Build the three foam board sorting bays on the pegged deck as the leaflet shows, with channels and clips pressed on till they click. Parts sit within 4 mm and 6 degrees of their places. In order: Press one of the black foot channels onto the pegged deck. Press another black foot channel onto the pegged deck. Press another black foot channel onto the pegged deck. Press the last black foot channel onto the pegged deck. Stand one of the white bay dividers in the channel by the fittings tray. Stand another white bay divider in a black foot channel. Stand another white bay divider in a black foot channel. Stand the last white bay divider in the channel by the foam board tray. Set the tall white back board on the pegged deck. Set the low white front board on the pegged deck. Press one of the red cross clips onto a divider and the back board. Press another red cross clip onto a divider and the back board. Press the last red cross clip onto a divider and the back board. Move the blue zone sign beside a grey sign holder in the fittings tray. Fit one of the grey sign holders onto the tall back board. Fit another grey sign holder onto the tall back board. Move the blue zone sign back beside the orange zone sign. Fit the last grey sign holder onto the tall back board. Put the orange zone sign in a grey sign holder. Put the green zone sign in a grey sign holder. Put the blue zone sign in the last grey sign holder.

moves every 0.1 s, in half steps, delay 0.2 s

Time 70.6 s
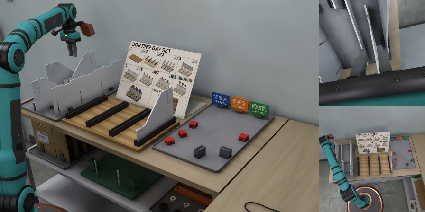C526 R374660745500600500422500563022

R529582536
R517566517
R507544507
R503522500
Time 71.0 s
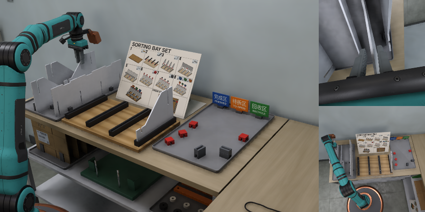C526 R380673753500600500421500562022

hold
R500500497
hold
R500498497501500501477
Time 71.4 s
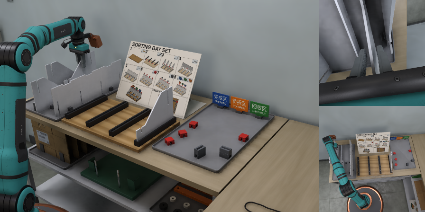C526 R381678753500600500421500562022

hold
hold
hold
R500490497
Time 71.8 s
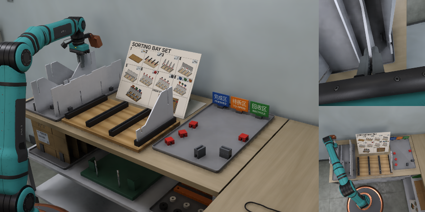C526 R381678753500600500421499562004

R500478497
R500458497
R500436497
R500430497
R500438497
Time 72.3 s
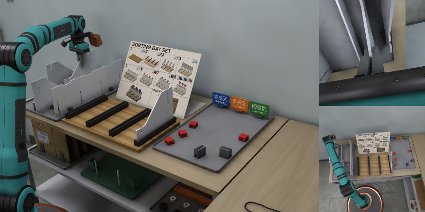C526 R381675753500600500421499562004

R501458499
hold
hold
R500496497
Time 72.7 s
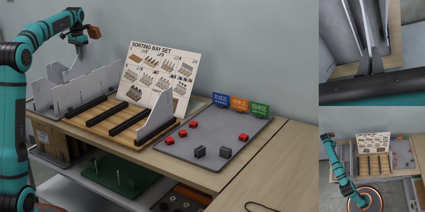C526 R381665753500600500421499562004

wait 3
R503490492
R510480482
R525462454
R543446426
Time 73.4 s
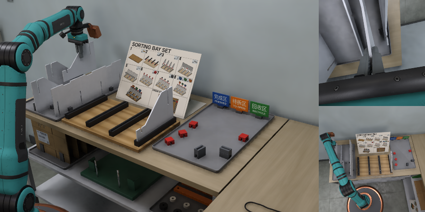C526 R381664753500600500421499562004

R559432397
R570424382
R574422375
R575422373499500499500
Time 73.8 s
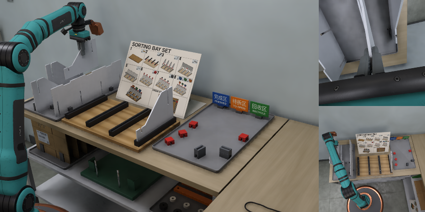C526 R387656743499600501421499562004

R577430369
R579442365
R581466359
R583490358
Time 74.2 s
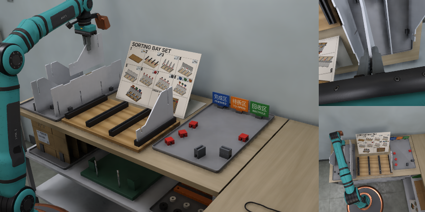C526 R400644721499600501421499562004

R583514358499502499500
R583530361
R583540361
R581544362
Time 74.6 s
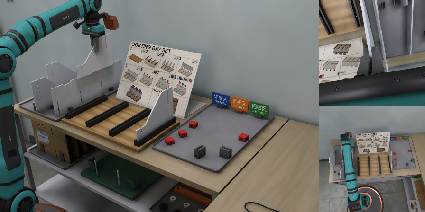C526 R414641697499600501422499562004

R580544361
R580544361
R581544359
R581544359
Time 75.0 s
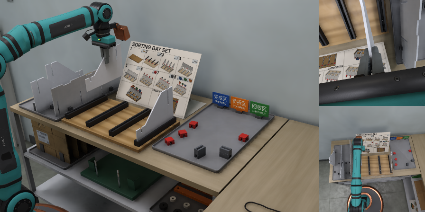C526 R428648674499600501422499563004

R581544359
R581544362
R578544368
R571542377
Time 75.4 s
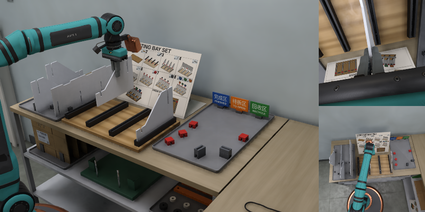C526 R441656650499600501422499563004

R556534402
R539524430
R521512464
R509504483
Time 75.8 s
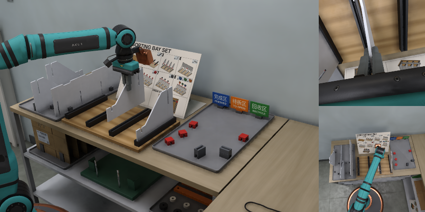C526 R454663629499600501422499563004

hold
hold
hold
hold
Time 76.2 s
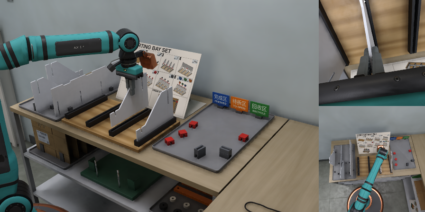C526 R457665624500600500422500563004

hold
R496498498
R493498501
hold
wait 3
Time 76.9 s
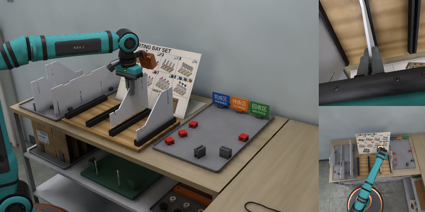C526 R456665624500600500422500563004

R496506498
R496514498
R496522498
R499524499
R499524499
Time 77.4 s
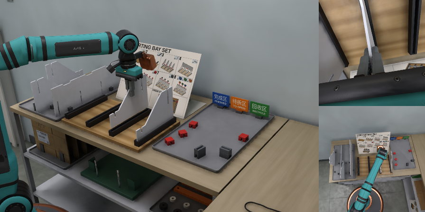C526 R456667624500600500422500563004

R499524499
R496522498
R496522498
hold
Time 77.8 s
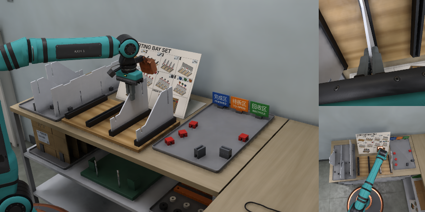C526 R456671624500600500422500563004

hold
R497504500500500500500
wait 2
R497504500500500500514
hold
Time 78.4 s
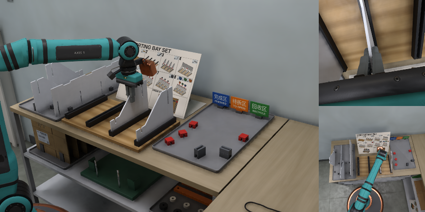C526 R456673624500600500422500563004

hold
hold
R497494497
R499480499
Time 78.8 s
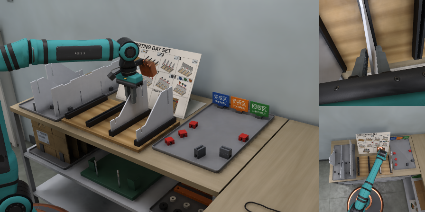C526 R456674624500600500422500563018

R499462499
R497434500
R497410500
R497398500
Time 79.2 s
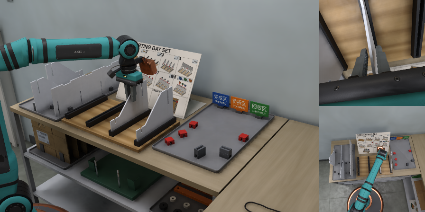C526 R456670624500600500422500563018

R493398501500496500500
R481416509500486500500
R464438523500470500505
R439466544500446500500
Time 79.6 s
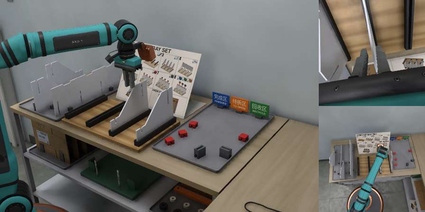C526 R456654624500600500421500562018

R416486560500422500500
R395502575500402500500
R383514583500392500500
R377518589501386501500
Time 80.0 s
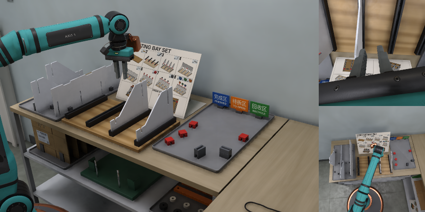C526 R446648632500600500405500532023

R376520587501384501500
R375516589501384501500
R375512589501384501500
R375508589500384503500
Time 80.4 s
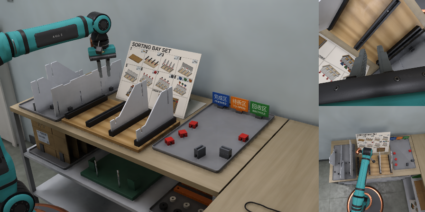C526 R425652647501600499406501465023

R376504590500382503500
R376502590500382503500
R376500590501384501500
R375500589501384501500
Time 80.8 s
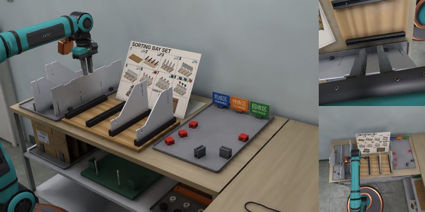C526 R404653663501600499451500413023

R376500590500384503500
R377504589500384503500
R380508589500386503500
R390512579500396503500
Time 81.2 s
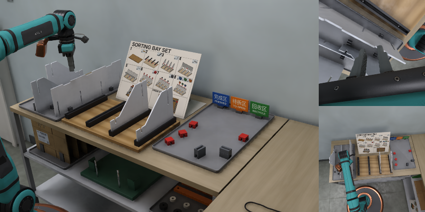C526 R383653679501600499518499402023

R405516568501412501500
R431516549501434501500
R452512531501456501500
R476506515500476503500
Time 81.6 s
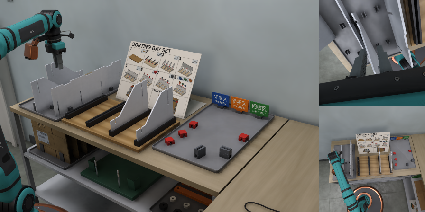C526 R366656692501600499570499429023

hold
hold
hold
hold
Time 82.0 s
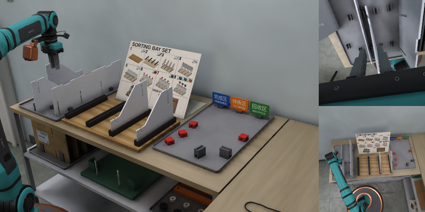C526 R361657695500600499580500440023

hold
hold
R500500497
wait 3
R495504489
R485512476
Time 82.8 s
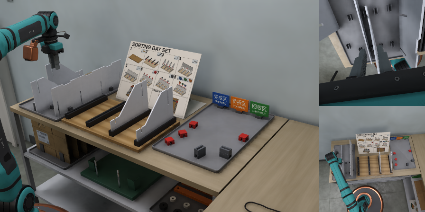C526 R361657695500600499580500440023

R470528457
R456540439
R450552429
R450558429
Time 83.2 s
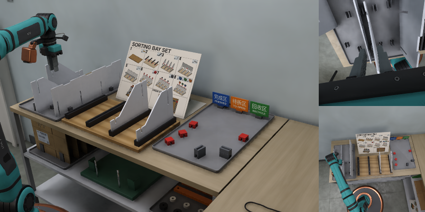C526 R359660692500600499580500440023

R460564447
R474564464
R486552483
R495534491
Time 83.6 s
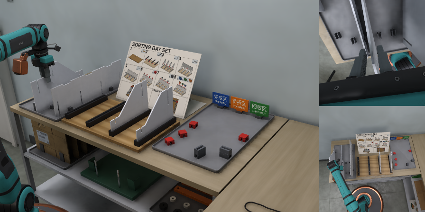C526 R351670681500600500580500440023

R499516496
hold
hold
R499498499501500499477
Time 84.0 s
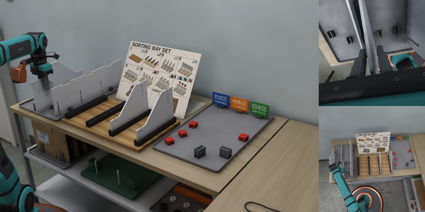C526 R349677679500600500580500440023

hold
hold
R500498497
R500496497
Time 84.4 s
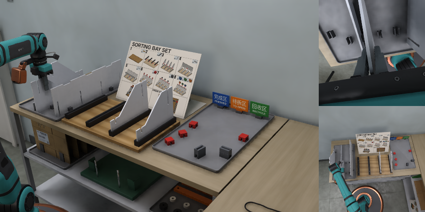C526 R349677679500600500580500440004

R500482497
R499464499
R499436499
R499414499
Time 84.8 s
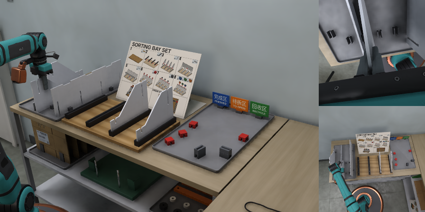C526 R349676679500600500580500440004

R500416497
R500432497
R501460499
hold
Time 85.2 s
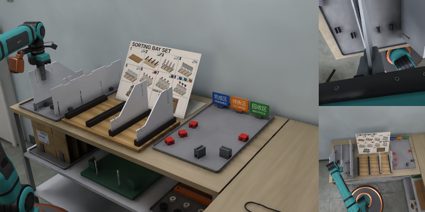C526 R349663679500600500580500440004

hold
hold
hold
R500486497500502500500
R504472496500508500500
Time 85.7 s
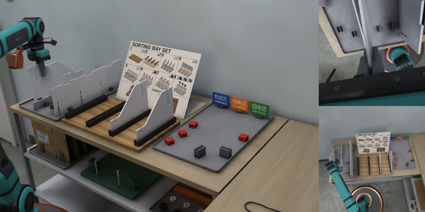C526 R349660679500600500580500440004

R517444492500520500500
R533420488500536500500
R553396483500556500500
R567390478500572500500
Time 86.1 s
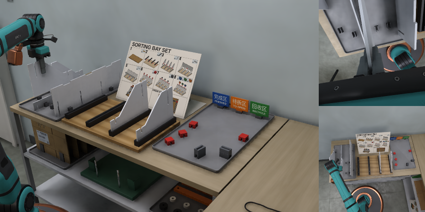C526 R351654678500600500575500434004

R577412474500582500500
R581444472500588500500
R590476470500596500500
R600494466500606500500
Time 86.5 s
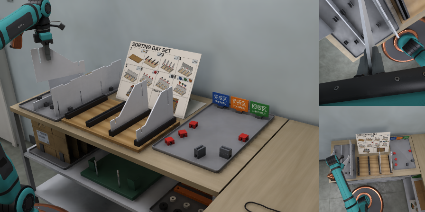C526 R362638675499600500542500409004

R607502465500614497500
R611506463500618497500
R611510463499620499500
R611516463499620499500
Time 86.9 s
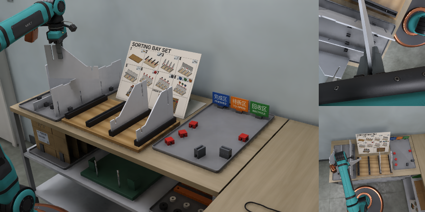C526 R379636670499600500479500402004

R613528465499620499500
R613540465500618497500
R613556462500618497500
R611568463500618497500
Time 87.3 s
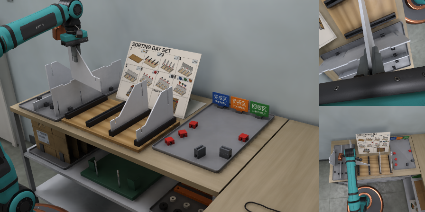C526 R399640664499600500420499440004

R611576463499620499500
R610578465499618499500
R601576467499608499500
R588568471500594497500
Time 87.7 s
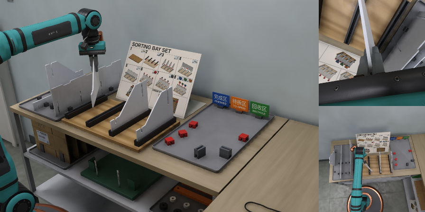C526 R418651658499600500400499507004

R564550478500570497500
R543534484500546497500
R521518491499524499500
R507506496499510499500
